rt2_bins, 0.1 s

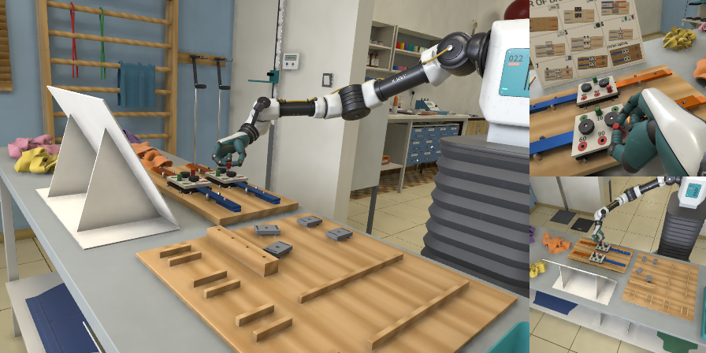R 489 -589 57, 37 61 -70, 86 -51 2, 1, tips 17 34 106, 18 57 108, 6 44 67, -10 41 60, -21 40 54. Base. Camera 1134 333 315, -63 -74 -24, -77 63 7

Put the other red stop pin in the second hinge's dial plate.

0 128 128 127 128 128 128 255 128 128 128 128 128 128 128 128 128 128 128 128 128 128 128 128 128 128
